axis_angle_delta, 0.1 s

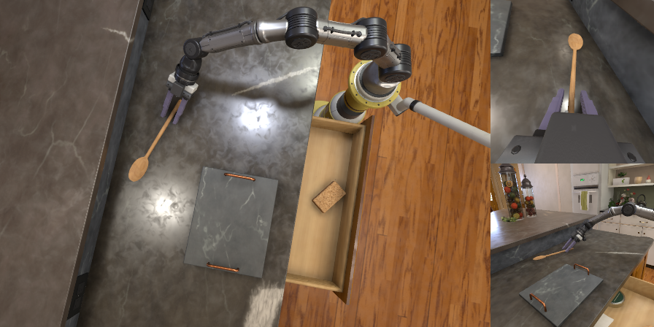R 636 -272 932, 71 27 -64, 44 -89 10, 32. Camera 600 92 1945, -7 -10 -99, -82 57 0

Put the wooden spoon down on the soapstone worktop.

position: 0.0 0.0 0.1; rotation: 0.57 -0.81 0.17 0.1; gripper: 3.4
